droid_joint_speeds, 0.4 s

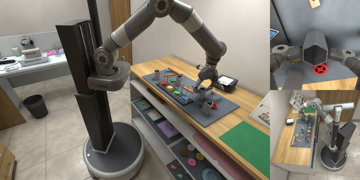R joints -2 43 11 89 -25 57 -27, 666 106 72, 1 0 -100, 88 47 1, 41, tips 0 -33 158, 30 124 157, 0 31 160, -30 125 157. Torso joints 774. Base. Camera 406 -703 605, -20 79 -58, 97 23 -2

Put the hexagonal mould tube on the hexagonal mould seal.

[0.00, 0.00, 0.00, 0.00, 0.00, 0.00, 0.00, 0.85, 0.000, 0.013, -0.004, 0.000, -0.018, 0.015, 0.000, -0.024, -0.009, 0.000, -0.020, 0.015, 0.000, 0.000, 0.000, 0.000]
